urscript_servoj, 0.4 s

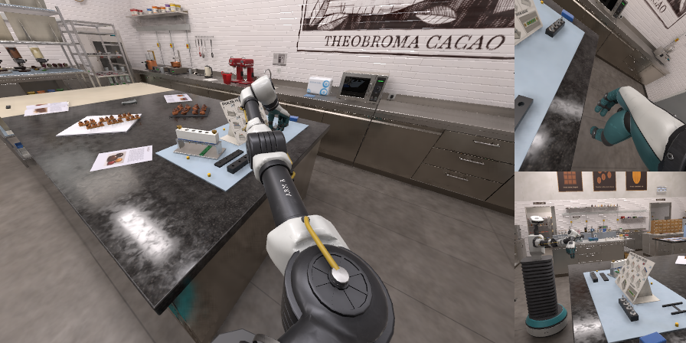R joints 88 48 21 -28 -88 56, 380 -787 250, 1 0 -100, -30 -95 0, 28, tips 15 25 124, 23 69 125, 7 68 125, -10 40 67, -22 39 60. Torso joints 346. Base. Head -58 34. Camera 56 -81 563, 41 -70 -58, -85 -53 3
servoj([1.5369, 0.8460, 0.3672, -0.4946, -1.5278, 0.9729])
rq_move(180)
set_thumb([0.015, 0.025, 0.124])
set_index([0.023, 0.069, 0.125])
set_middle([0.007, 0.068, 0.125])
set_ring([-0.010, 0.040, 0.067])
set_little([-0.022, 0.039, 0.060])
set_torso([0.346])
set_base([0.000, 0.000, 0.0000])
set_head([-1.0164, 0.5986])

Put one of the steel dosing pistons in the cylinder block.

servoj([1.5383, 0.8460, 0.3650, -0.4952, -1.5268, 0.9730])
set_middle([0.007, 0.068, 0.126])
set_little([-0.021, 0.039, 0.060])
set_base([-0.007, -0.054, 0.0200])
